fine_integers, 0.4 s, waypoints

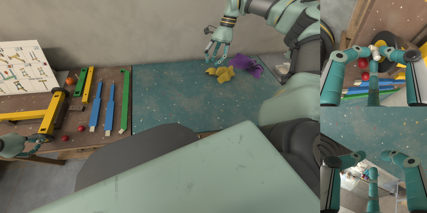R 471 -463 241, -25 23 -94, -27 -95 -16, 32, tips 0 -25 147, 21 12 147, -21 12 147. L 437 461 69, 31 -11 -94, 69 71 14, 22, tips 0 20 146, 13 -7 144, -19 -10 147. Base. Camera 88 -25 647, 48 -19 -86, -37 -93 0
47064,-46335,24077,-28933,3735,4090,3217,0,-2454,14677,2050,1183,14678,-2099,1172,14682,43656,46137,6861,10780,25936,252,2164,0,1985,14578,1280,-746,14387,-1914,-1044,14703,0,0,0

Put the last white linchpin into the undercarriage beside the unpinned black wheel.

47053,-46349,24078,-28925,3733,4091,3239,0,-2457,14673,2046,1123,14609,-2086,1176,14687,43801,46544,6882,10770,25939,256,2242,0,1972,14629,1315,-706,14356,-2015,-961,14599,-1,-10,-3
